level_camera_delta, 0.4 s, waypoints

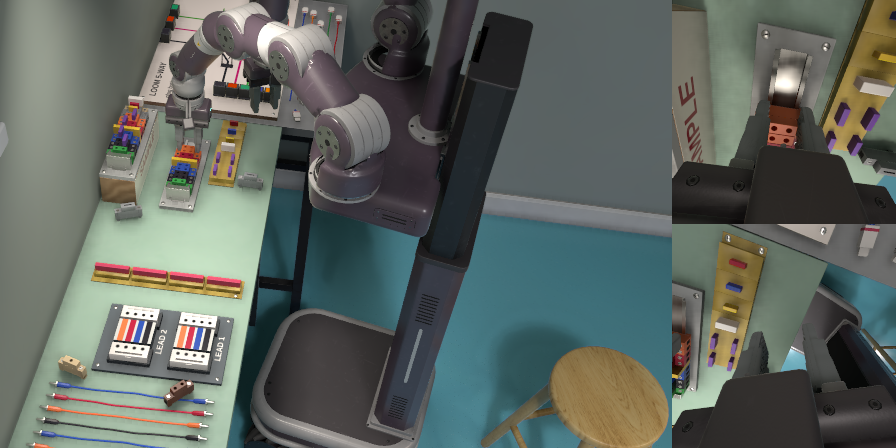R -30 1255 1575, -1 100 0, 90 1 43, 37. L -194 1323 1490, 0 100 0, 100 0 -7, 29. Base. Camera 1378, 8 72 69, 99 -11 0

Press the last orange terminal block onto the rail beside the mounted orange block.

R500500500500500500500 L501513500500500500471 B500500500
